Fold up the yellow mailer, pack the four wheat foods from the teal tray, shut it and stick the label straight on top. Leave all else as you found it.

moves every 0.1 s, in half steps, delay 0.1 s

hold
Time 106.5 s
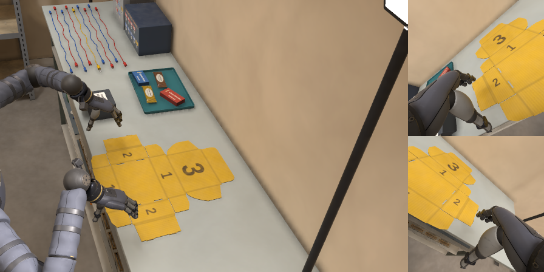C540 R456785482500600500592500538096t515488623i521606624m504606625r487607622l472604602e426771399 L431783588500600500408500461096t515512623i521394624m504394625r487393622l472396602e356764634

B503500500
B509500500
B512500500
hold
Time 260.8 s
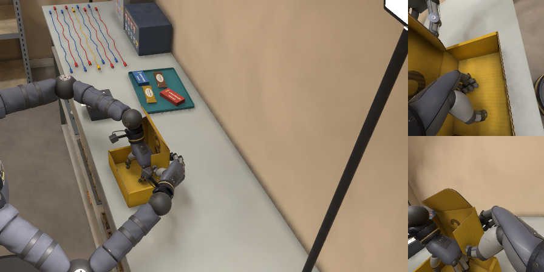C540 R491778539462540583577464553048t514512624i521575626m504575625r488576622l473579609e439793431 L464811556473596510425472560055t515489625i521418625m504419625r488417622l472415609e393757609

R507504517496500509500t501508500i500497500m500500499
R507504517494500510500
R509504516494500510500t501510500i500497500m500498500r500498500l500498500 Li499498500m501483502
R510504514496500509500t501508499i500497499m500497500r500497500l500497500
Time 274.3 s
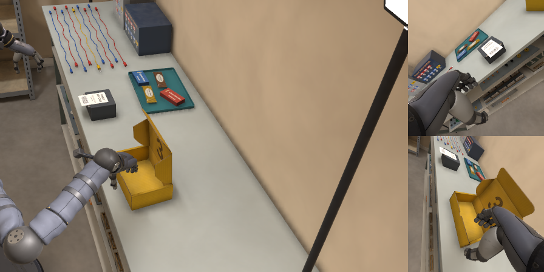C540 R459777509503600508534491594064t515507624i521586625m504586625r488587622l473585610e404750418 L353775661500600500404500473067t515494625i521412626m504412626r487412622l473409609e259750653

B544495417
B542496421
B540496425
B538496430
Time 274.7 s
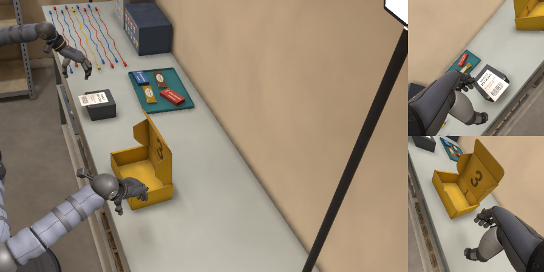C540 R468777481504600507556491583064t515507624i521586625m504586625r488587622l473585610e393750407 L402775655500600500400500498067t515494625i521412626m504412626r487412622l473409609e308750670

B535496436
B532497444
B527497453
B523498461
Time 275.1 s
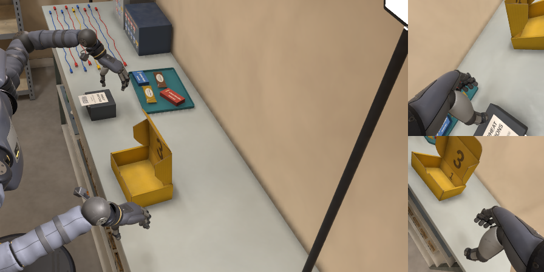C540 R470777459506600506571491570064t515507624i521586625m504586625r488587622l473585610e383750401 L439775642500600500401500517067t515494625i521412626m504412626r487412622l473409609e347750674

R499498502 L494498502 B518498469
B512498478
B506498486
R497498503 L497498503
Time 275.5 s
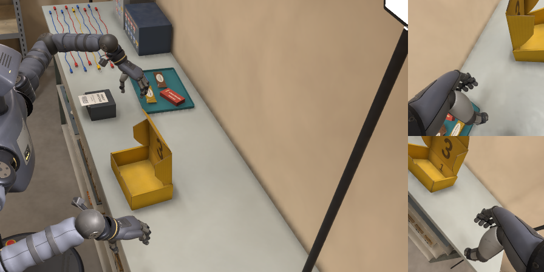C540 R471777449506600506576491564064t515507624i521586625m504586625r488587622l473585610e380751399 L454775634500600500403500525067t515494625i521412626m504411626r487412622l473409609e362750674

hold
hold
L500502500
hold
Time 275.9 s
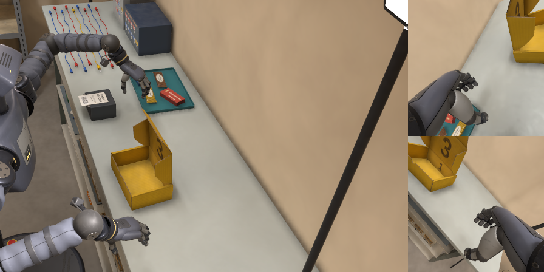C540 R470777449506600506576491564064t515507624i521586625m504586625r488587622l473585610e379751399 L454774634500600500403500525067t515494625i521412626m504411626r487412622l473409609e362750674

hold
hold
hold
hold
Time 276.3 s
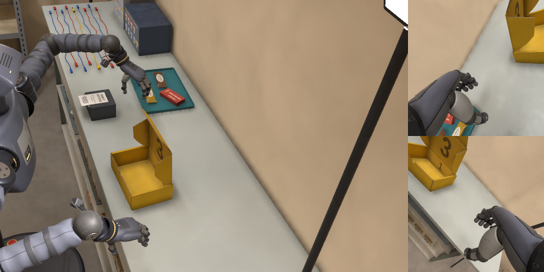C540 R470777449506600506577491564064t515507624i521586625m504586625r488587622l473585610e379751399 L455775634500600500403500526067t515494625i521412626m504411626r487412622l473409609e363750674

L511506516504492499500t500503500i500498500m500498500r500497500l500498499 B500500500
L522512533506482500500
L535518548508472500500t500502500r500498500
L541522557512468499500
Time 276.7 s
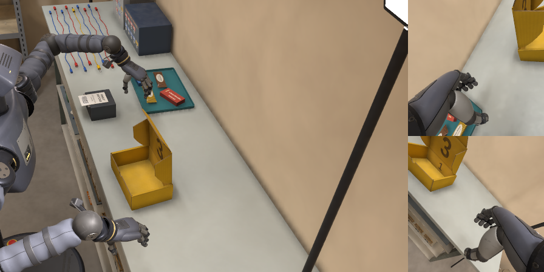C540 R469777449506600506577491564064t515507624i521586625m504586625r488587622l473585610e379751399 L458776639500600503401500517071t515496625i521411626m504410626r487409622l473408608e365750674

L543524563514466498500l500501501
L543522563515464500500l500500501
L545518562513464501500
L545518564513464503500
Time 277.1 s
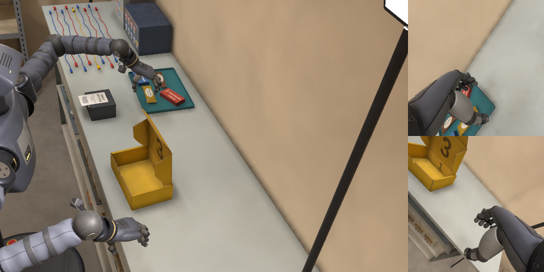C540 R470777449506600506577491564064t515507624i521586625m504586625r488587622l473585610e379751399 L467781652498599512400499491072t515497625i521410626m504410626r487409622l473407608e372750673

L545518564514464504500
L547516564514466504500
L547516564513466503500e557492482
L545518564513464503500e554488478
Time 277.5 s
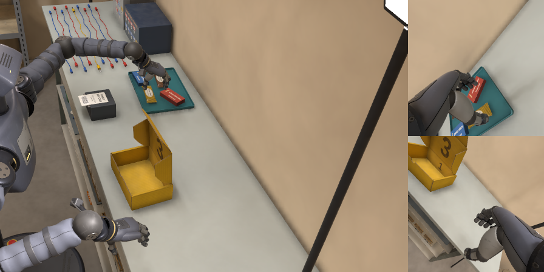C540 R470777449506600506577491564064t515507624i521586625m504586625r488587622l473585610e379750399 L477785666491598520406498466072t515497625i521410626m504410626r487409622l473409609e383749670

Re500504500 L545520564514464504500e561494474
L545522564512466505500e564498469
L546528560512466505500e571502463
L542532559512466507500
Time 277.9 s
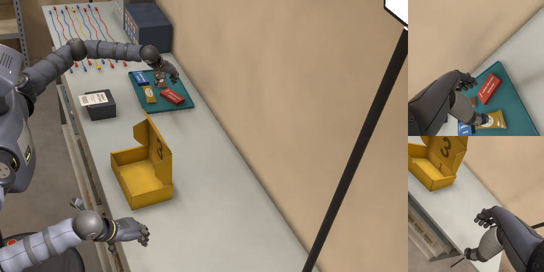C540 R470777449506600506577491564064t515507624i521586625m504586625r488587622l473585610e379751399 L486789680482595524418499443072t515497625i521410626m504410626r487409622l473409609e396749663

L536532548508470506500
L527526536507478504500
L514514521505488503500
hold
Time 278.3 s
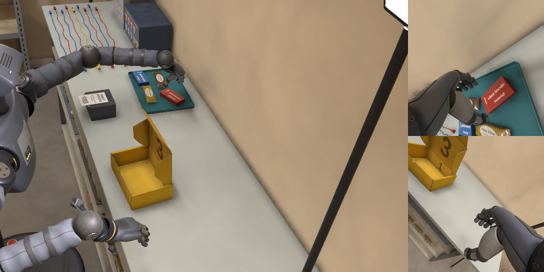C540 R470777449506600506577491564064t515507624i521586625m504586625r488587622l473585610e379751399 L493795689473593526431500428072t515497625i521410626m504410626r487409622l473409609e408750655

hold
hold
L499516498
L501532498
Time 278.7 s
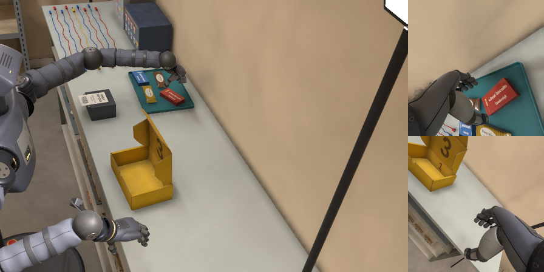C540 R470777449506600506577491564064t515507624i521586625m504586625r488587622l473585610e379751399 L493795690473593526432500427072t515497625i521410626m504410626r487409622l473409609e408750655

L501544498
L499548498
L499548498
L500542500
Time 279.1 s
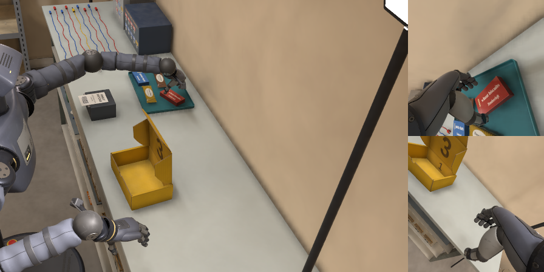C540 R470777449506600506577491564064t515507624i521586625m504586625r488587622l473585610e379751399 L493805689473593526431500427072t515497625i521410626m504410626r487409622l473409609e408755655

L500536500
L500532500
L500520500
hold
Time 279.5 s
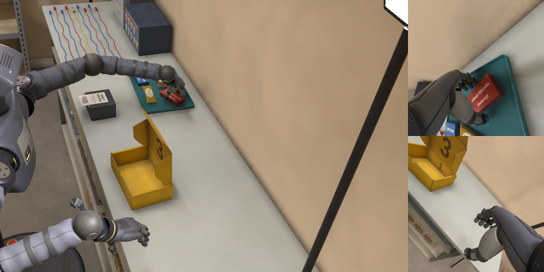C540 R470777449506600506577491564064t515507624i521586625m504586625r488587622l473585610e379751399 L493812689473593526431500427072t515497625i521410626m504410626r487409622l473409609e409758655

Li500499500
Lt500497500i500504500m500504500r500504500l500504501
Lt500496500l500505501
Lm500505500r500504500l499504500
Lt500496500i500505500m500505500r500505500l499499499
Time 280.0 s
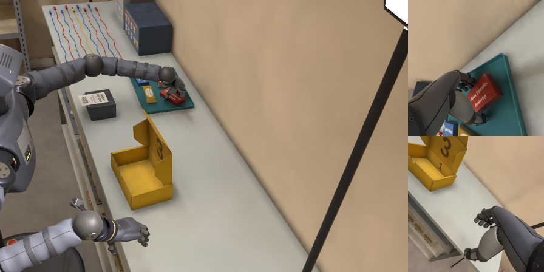C540 R470777449506600506577491564064t515507624i521586625m504586625r488587622l473585610e379751399 L493813689473593526431500427066t515494625i521413625m504413626r487413622l474416611e409758655

Li500505500m500505500l499497498
Lt500496500i500505500m500506500r500505500l499497498
Lt500497500i500505500m500506500r500505500l499492498
Lt500496500i500505500m500506499r500505500
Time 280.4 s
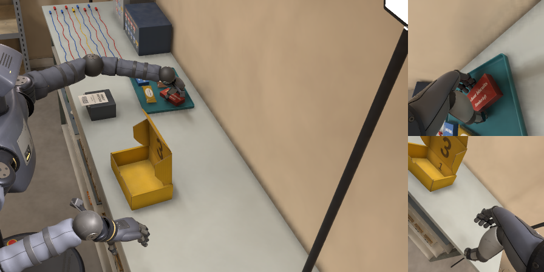C540 R470777449506600506577491564064t515507624i521586625m504586625r488587622l473585610e379751399 L493813689473593526431500427058t515491625i521417625m504419626r488417622l474418611e409758655

Lt500501500i500505500m500501499r500505500
Li500505500r500505500
Li500505500r500505500
Li500505500r500500499
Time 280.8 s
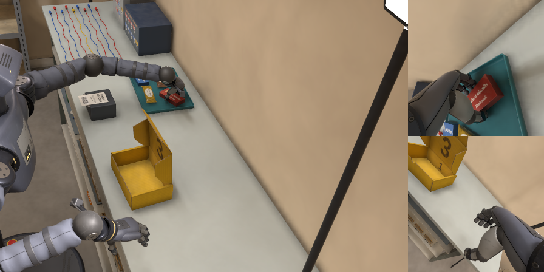C540 R470777449506600506577491564064t515507624i521586625m504586625r488587622l473585610e379751399 L493813689473593526431500427054t515491625i521422626m504421625r487424622l473410609e409758655

Lt500496500i500501500m500501500r500501500
Lt500490500i500502500m500502500
Lt501486499i500504499m500503500r500501500
Li500505499r500502499
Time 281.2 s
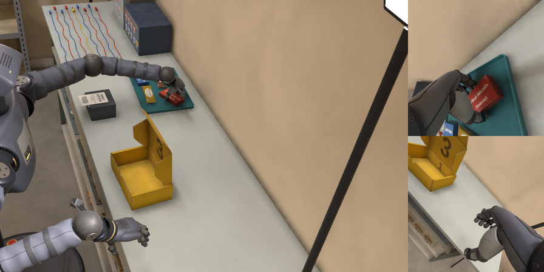C540 R470777449506600506577491564064t515507624i521586625m504586625r488587622l473585610e379751399 L493813689473593526431500427052t515490625i521423626m504422625r487424622l473410609e409758655

Lt500488499i500507499m500504500r500503499
Li500508499m500504499
Lr500502500
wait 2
L500480500
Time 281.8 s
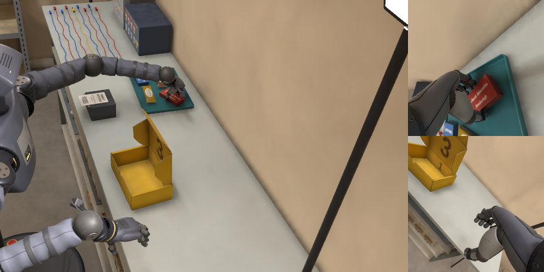C540 R470777449506600506577491564064t515507624i521586625m504586625r488587622l473585610e379751399 L493813689473593526431500427050t515489625i521423625m504423625r487424622l473410609e409758655

L500460500e499476502
L497440497
L492434488
L481438464500512500500
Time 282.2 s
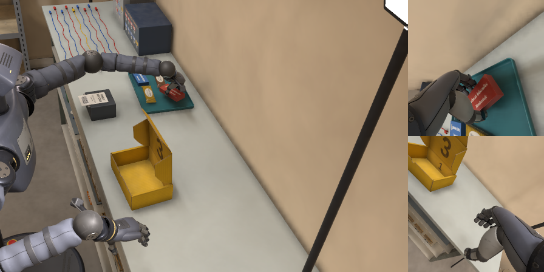C540 R470777449506600506577491564064t515507624i521586625m504586625r488587622l473585610e379750399 L492802688473593526431500427050t515489625i521423625m504423625r487424622l473410609e407753656

L468448438500526500500
L456458419500534500500
L452464410500536500500
L450472404498536501500e444488530
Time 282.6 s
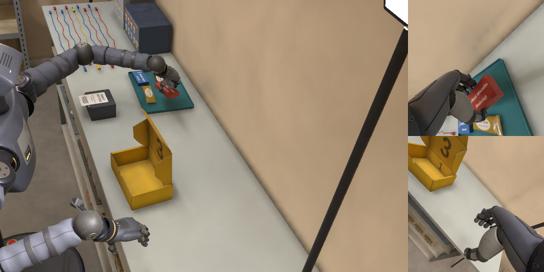C540 R470777449506600506577491564064t515507624i521586625m504586625r488587622l473585610e379751399 L484792673480593532417501444050t515489625i521423625m504423625r487424622l473410609e395750664

L449478402499536502500e451490524
L449486400499536502500e461492517
L449490400498536501500
L449492400498536501500
